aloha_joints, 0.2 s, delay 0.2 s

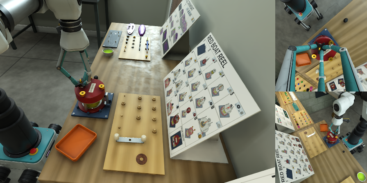R joints 109 30 -90 129 101 -88 77, 445 -3 121, 0 0 -100, 93 37 0, 17, tips 0 -24 198, 10 5 200, -7 6 199. Torso joints 260. Base. Camera 662 -470 530, -2 73 -68, 99 8 6
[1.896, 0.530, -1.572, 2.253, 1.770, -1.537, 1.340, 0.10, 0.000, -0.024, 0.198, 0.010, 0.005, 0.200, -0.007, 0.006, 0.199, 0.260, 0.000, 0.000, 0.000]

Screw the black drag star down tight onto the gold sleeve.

[1.967, 0.546, -1.643, 2.266, 1.797, -1.478, 2.357, 0.01, 0.000, -0.018, 0.197, -0.007, 0.000, 0.194, 0.007, -0.002, 0.193, 0.260, 0.000, 0.000, 0.000]
